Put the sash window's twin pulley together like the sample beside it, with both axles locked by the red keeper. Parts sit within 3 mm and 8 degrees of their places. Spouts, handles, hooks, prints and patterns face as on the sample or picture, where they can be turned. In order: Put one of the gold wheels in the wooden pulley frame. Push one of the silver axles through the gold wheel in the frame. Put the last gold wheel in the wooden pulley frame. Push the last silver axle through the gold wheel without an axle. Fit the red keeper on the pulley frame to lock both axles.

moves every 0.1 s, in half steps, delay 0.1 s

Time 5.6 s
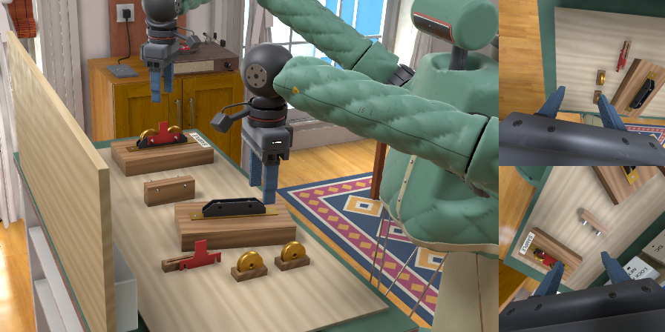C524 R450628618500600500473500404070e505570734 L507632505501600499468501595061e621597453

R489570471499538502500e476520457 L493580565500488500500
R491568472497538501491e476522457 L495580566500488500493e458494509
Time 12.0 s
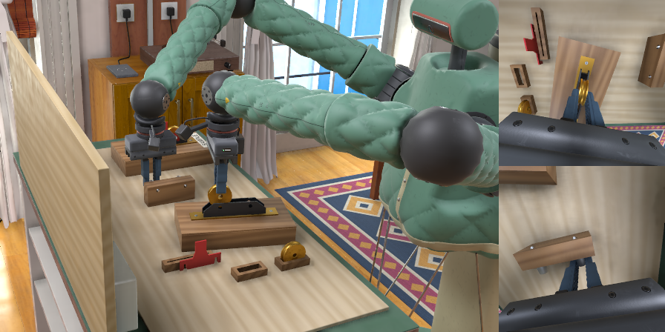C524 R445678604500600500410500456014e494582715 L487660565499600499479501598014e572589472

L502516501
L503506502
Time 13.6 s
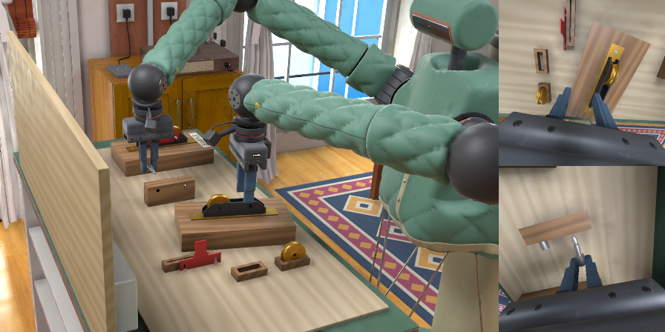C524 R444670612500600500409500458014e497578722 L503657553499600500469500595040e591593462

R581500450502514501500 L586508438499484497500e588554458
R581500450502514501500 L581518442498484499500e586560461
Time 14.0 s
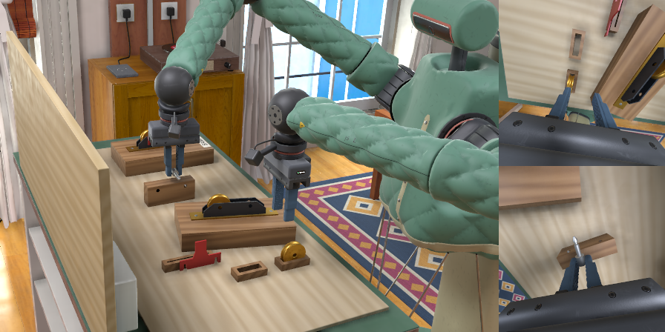C524 R461669601499600501405499467014e500571714 L522660539499600500458500591040e613605452

R580500451501514498500 L514550492
R574500450500512500500e508484438 L504530500498500499500
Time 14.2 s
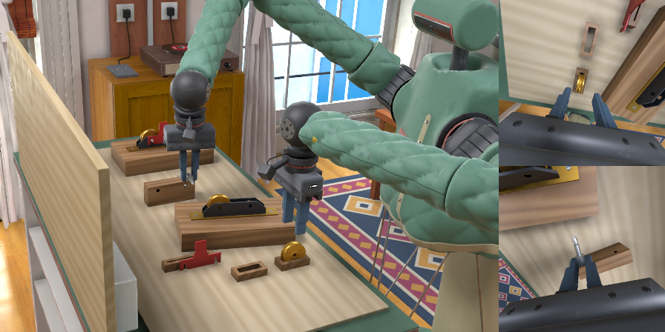C524 R470669595499600502404500473014e501568709 L526666536500600500456500590040e617610449

R556502449500508500500e504492436 L502512504
R537502452500506500500e498504439
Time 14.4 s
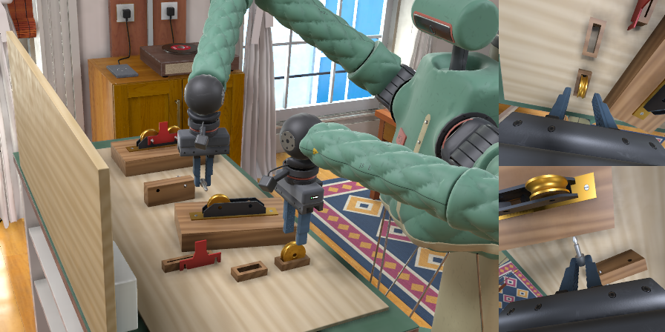C524 R478670589499600502403500477014e503565703 L526670536500600500456500590040e617612449

R521502463e493512452
R511500476e493514468
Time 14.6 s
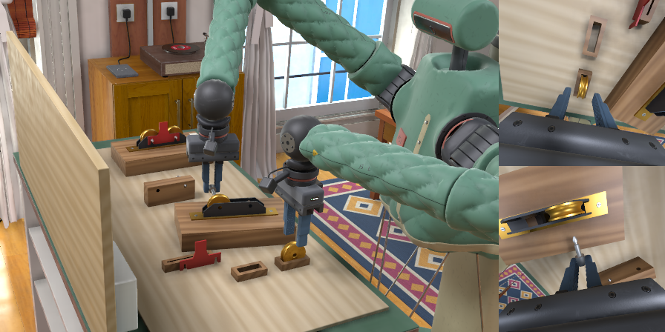C524 R483670584499600503402500480014e503564697 L527671536500600499456501590040e617612449

R503498490e493512480
hold
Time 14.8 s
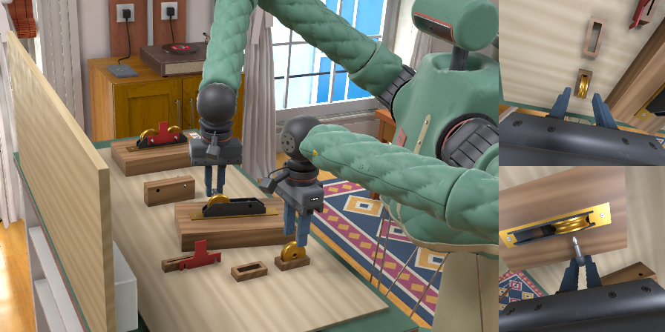C524 R484671580499600502402500480014e503564694 L526671536500600500456500590040e617612449

hold
hold
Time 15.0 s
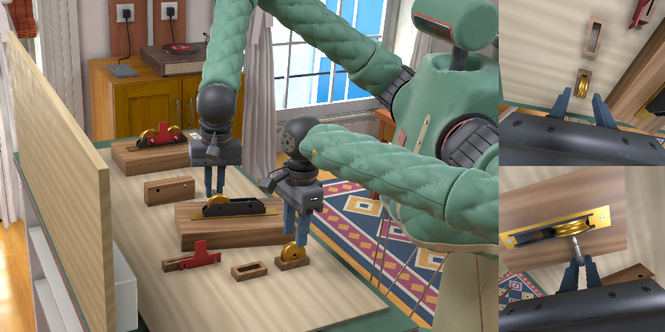C524 R484671580500600502402500480014e503564694 L526671536500600499456501590040e617612449

R504498498 L502510501
R505498491498502499500 L500520500
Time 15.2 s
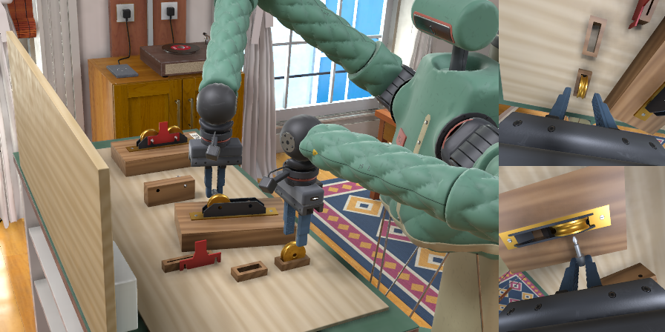C524 R484671580499600502402500480014e503564694 L526671536500600499456501590040e617612449

R505498487 L500520500
R506496485 L501516503502500501460
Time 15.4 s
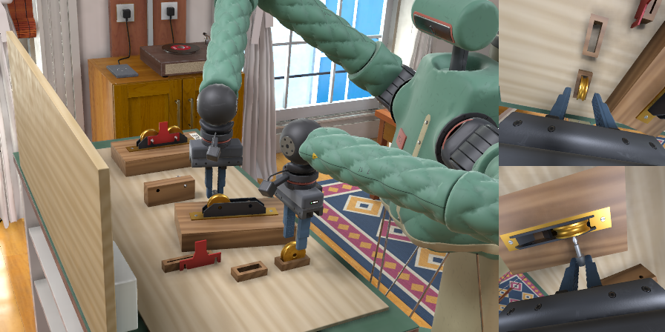C524 R484671579500600502402500481014e503565693 L526673536500600500456500590040e617613449

R506496481 L502508504
R507496479
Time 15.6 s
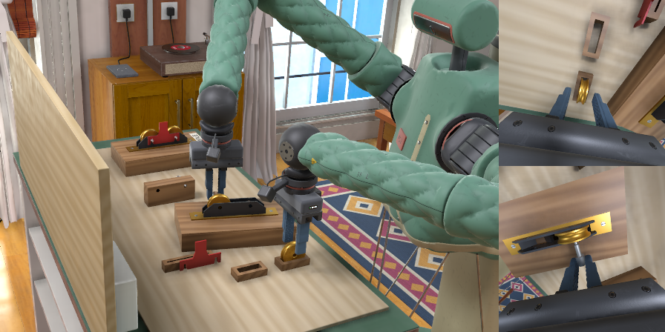C524 R485671577500600502402500481014e503565692 L526676536500600500456500590040e617614449

R507496479499500502500 L501496503
R506496481
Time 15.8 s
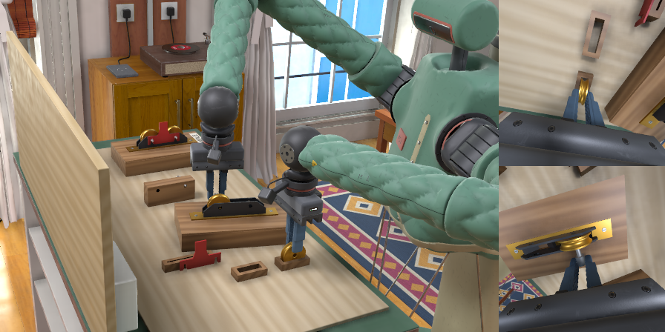C524 R485671574500600502402500481014e503565689 L526676536500600500456500590013e617614449

R505496487
R503496490
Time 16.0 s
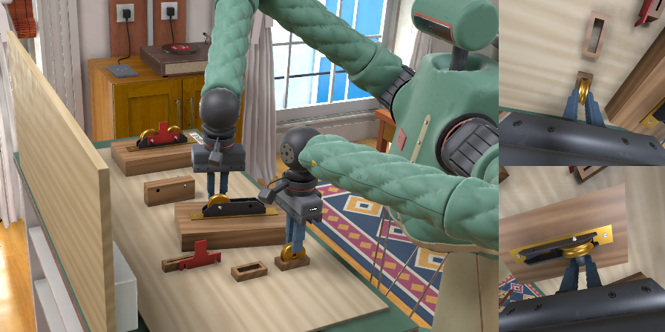C524 R486671572499600502402500481014e503565687 L526676536500600500456500590013e617614449

hold
hold
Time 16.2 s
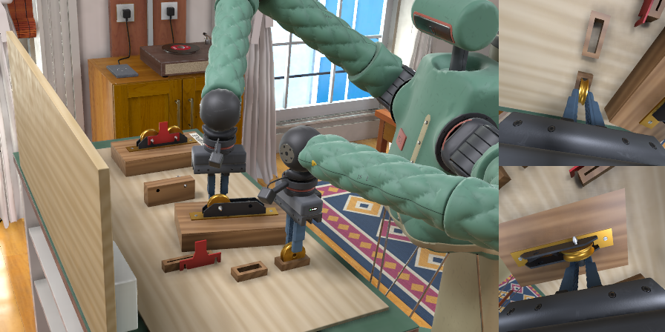C524 R486671571499600502402500481014e503566686 L526676536500600500456500590013e617614449

hold
R502496501500500500528 L502482501
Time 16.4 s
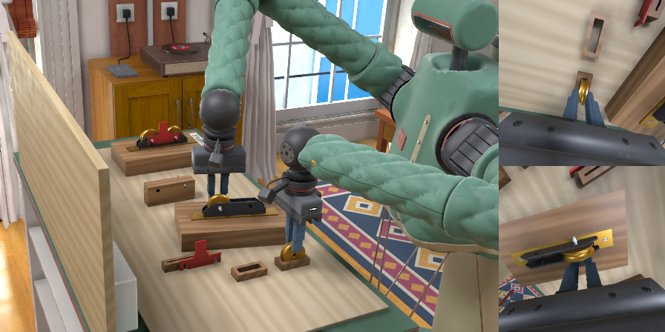C524 R486671571499600502402500481014e503566686 L526676536500600500456500590013e617614449

L501462503
L500434504e496474507
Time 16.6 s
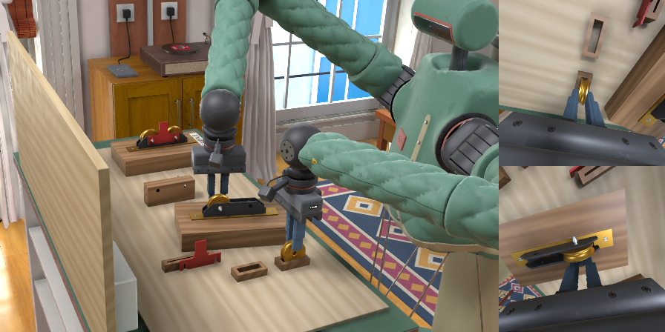C524 R486671571499600502402500481020e503566686 L526674536500600500456499590013e617614449

R502496504 L496412511e490462510
R499488513 L481412533502506501500e468454516
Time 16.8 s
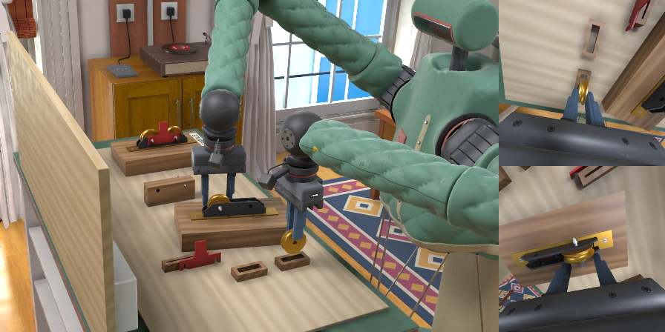C524 R486671570499600502402500481042e503566686 L526666536500600500456499590013e617611449

R495478525 L464426555505512503500e445448524
R482472547498496499500 L450452573508516502500e428448530
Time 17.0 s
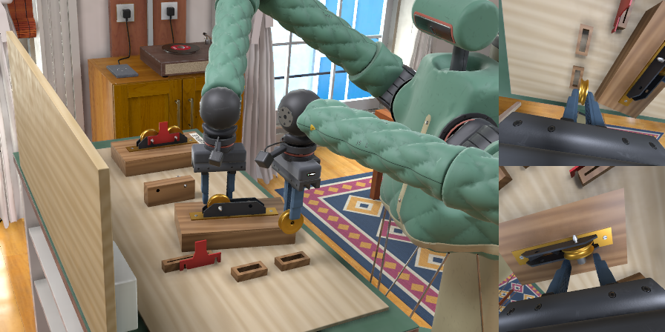C524 R486669572499600502402500481042e503565687 L523657540499600502459498591013e615606451

R470474566498492499500 L444474583510518503500e416458535
R457482579500486500500e490512566 L441482588511520504500e412464538
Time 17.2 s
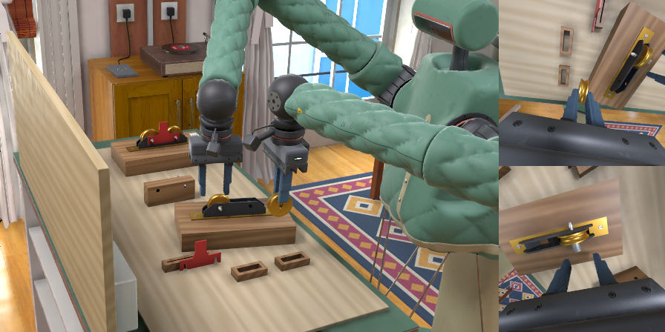C524 R483666578500600501402500479042e504564692 L517653548499600505465495593013e607600454

R451492583500484500500e488520567 L444484583511520504500e419472537
R449496582500484500500e485528567 L454496568509516505500e429484531
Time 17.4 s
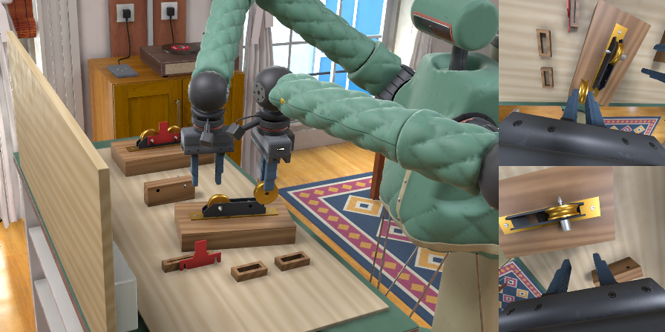C524 R478665587500600501404500473042e503565700 L510652558498600509472491596013e598595459

R446496582500482500500e487530568 L465508554507512504500e442496525
R450496580498482499500e489530565 L481516529
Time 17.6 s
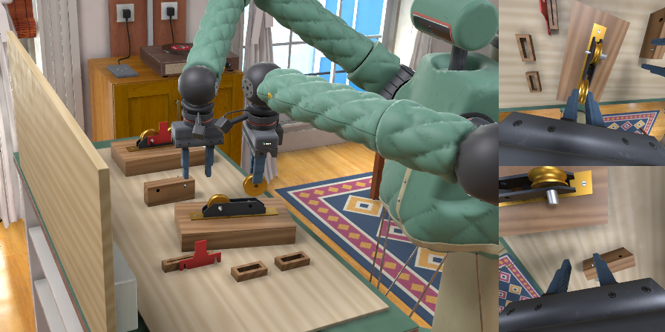C524 R472665596500600501406500467042e502567709 L505652565497599512478487597013e590592462

R452500576497484501500 L497516510502502501500
R464514560499488502500 L503510502
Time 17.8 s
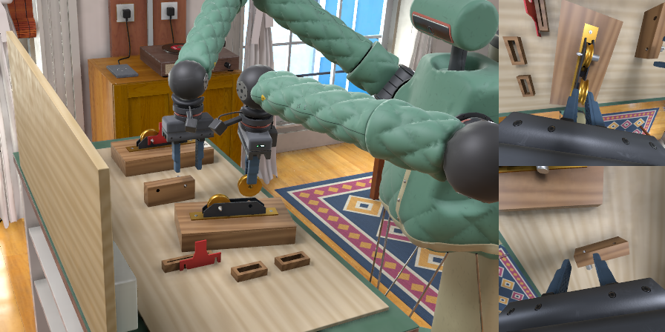C524 R466665604500600500408500461042e502569717 L503654567497599513479486597013e587592464

R475528543500492500500
R487530523500496500500
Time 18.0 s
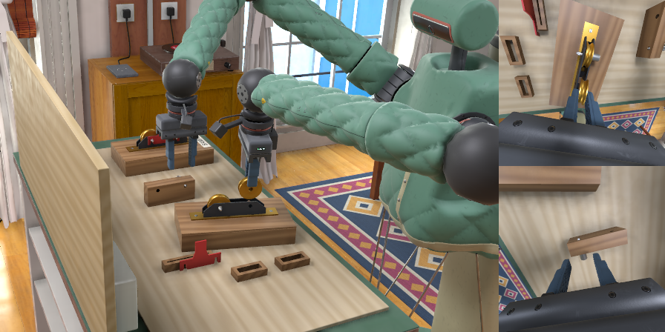C524 R462668610500600499410500457042e501571724 L504655567497599514480486597013e587593464

R497522510500498500500
R502510501
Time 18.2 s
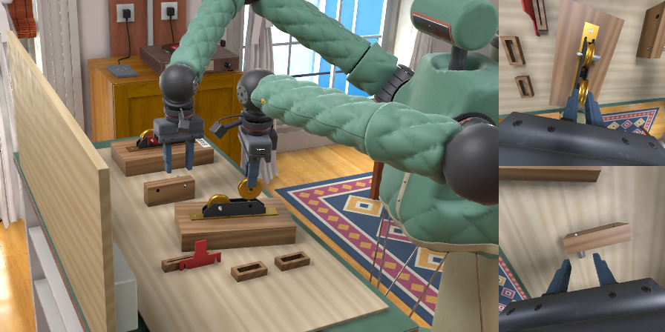C524 R461671612500600499410500456042e500574726 L503656567497599514479486597013e587593464

R502500501
hold
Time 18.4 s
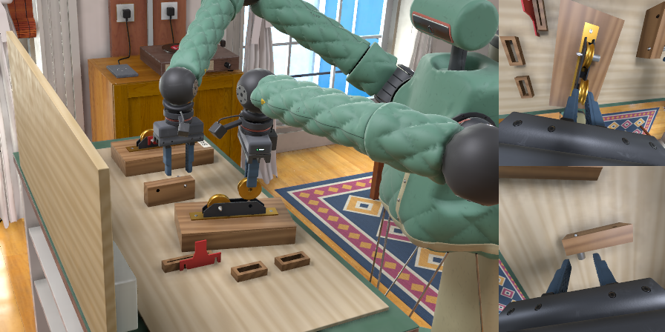C524 R461672612500600500410500455042e500575726 L503656567497599514479486597013e586593464

hold
R501510503 L503500502
R502524501e487516483 L503502502497500501500
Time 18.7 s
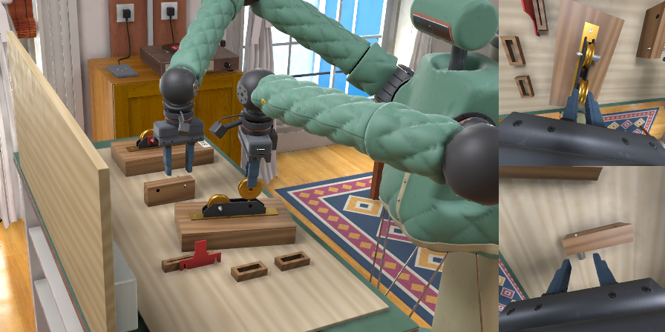C524 R461672612500600500410500456042e500575726 L504655567497599514479486597013e586593464

R503526502 L503502499496500500500
R503520502500500500460 L503502499492500498500
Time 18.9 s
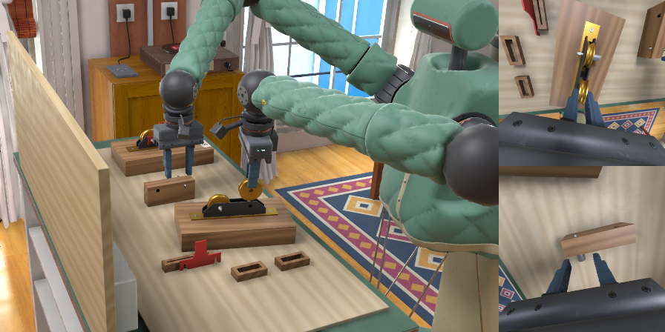C524 R461675612500600500410500456042e499576725 L504656567497599513479487597013e586593464

R501510503500500500460 L502506505484500496500
R501502503500500500462 L501512510475500495500
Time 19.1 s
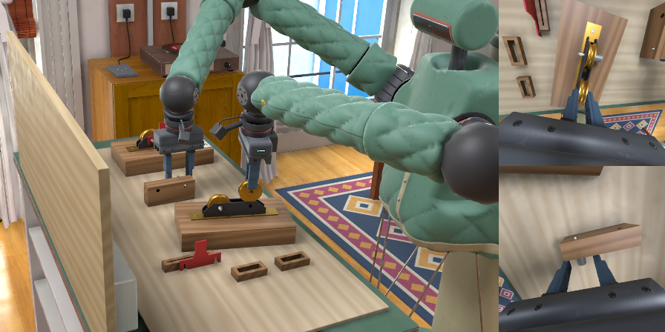C524 R461678612500600500410500456038e498576725 L504657567497599511479489597013e585592464

L501522510481500496500
L502530505
